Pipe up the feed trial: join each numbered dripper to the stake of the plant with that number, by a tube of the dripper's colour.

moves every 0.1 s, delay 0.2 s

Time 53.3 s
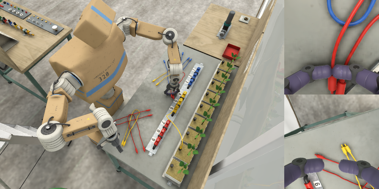C559 R465763326505600496438506578018t500482630i500517630e413681311 L556810437500600500599500515000t500509628i500493630e543708479

L503452510485483505500t500492496i500513492
L506446515478474509500t500493496i500512493
L508447519473467514500
L510452520470464521500t500491495i500513492
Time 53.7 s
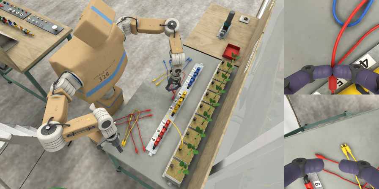C559 R465763325505600496438506578018t500482630i500517630e413681311 L557795439497599485595507531000t500509630i500493631e545700492

L510456520469464526500i500514491
L510457520469466530500
L510455520471469533500t500490493i500516489
L510452520472473536500
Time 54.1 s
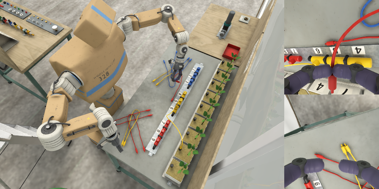C559 R466763326505600496438506578018t500482630i500517630e413681311 L560776445488582443562550560000t500509630i500493631e541701527

L510449519474477537500t500489493i500517488
L510446518477482536500
L510441517479486536500t500488492i500519487
L508440516483491532500
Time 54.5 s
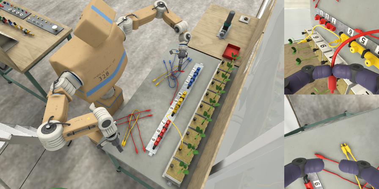C559 R466763326505600496438506578018t500482630i500517630e413681311 L565756452483547413505588546000t500509630i500493631e530706545

L507437515486493528500t500487491i500520485
L506433513488495524500
L505432510491497520500t500486490i500522484
L504431508493499515500
